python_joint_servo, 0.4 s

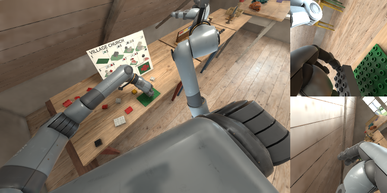R joints 5 24 11 141 -19 -67 112, 511 -404 459, 99 11 -6, 11 -98 14, 96, tips 17 -13 122, 29 106 123, 6 107 125, -18 107 121. L joints 54 10 -57 79 94 -67 -102, 451 -221 66, 16 -50 -85, 89 44 -9, 39, tips 16 -7 124, 26 -79 125, 6 -45 63, -14 -43 57. Torso joints 602. Camera 113 -31 602, 49 -23 -84, -43 -90 0
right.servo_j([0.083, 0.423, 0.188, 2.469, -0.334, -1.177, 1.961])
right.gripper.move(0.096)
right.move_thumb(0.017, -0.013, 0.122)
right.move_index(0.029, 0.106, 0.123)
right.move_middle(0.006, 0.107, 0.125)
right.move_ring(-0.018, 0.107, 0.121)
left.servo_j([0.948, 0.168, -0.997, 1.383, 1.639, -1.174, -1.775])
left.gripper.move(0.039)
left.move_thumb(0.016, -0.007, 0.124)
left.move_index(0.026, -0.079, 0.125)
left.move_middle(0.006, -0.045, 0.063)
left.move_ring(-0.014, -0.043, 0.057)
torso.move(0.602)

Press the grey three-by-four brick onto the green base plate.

right.servo_j([0.082, 0.423, 0.190, 2.469, -0.331, -1.174, 1.961])
left.servo_j([0.939, 0.131, -1.002, 1.314, 1.638, -1.161, -1.839])
left.gripper.move(0.024)
left.move_thumb(0.022, -0.046, 0.116)
left.move_index(0.023, -0.042, 0.113)
left.move_ring(-0.013, -0.043, 0.056)
